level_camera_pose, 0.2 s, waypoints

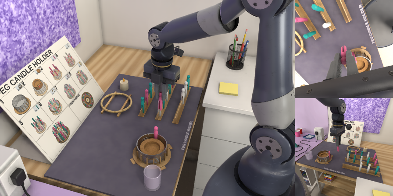R 43 596 803, 0 100 1, 89 1 -46, 13. Base. Camera 1567, 0 60 80, 100 1 0
R511649451500600501589501454013 B500500500

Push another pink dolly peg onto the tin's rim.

R503649441500600500586500450010
